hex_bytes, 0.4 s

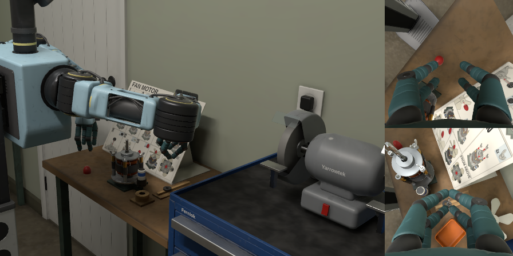R -53 561 1419, -20 87 46, 91 -1 42, 0, tips 19 -6 131, 19 7 131, -19 8 132, -19 -7 132. L -352 608 1577, 0 100 0, 4 0 100, 38, tips 19 27 131, 19 -27 132, -19 -27 132, -19 27 131. Base. Camera 705, 1 32 95, 100 -3 0

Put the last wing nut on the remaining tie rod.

A03407956850807769FFF8008008008008008008008008008008008008077FF81580380D7F5A89800800800800800800800800800800800800800800800
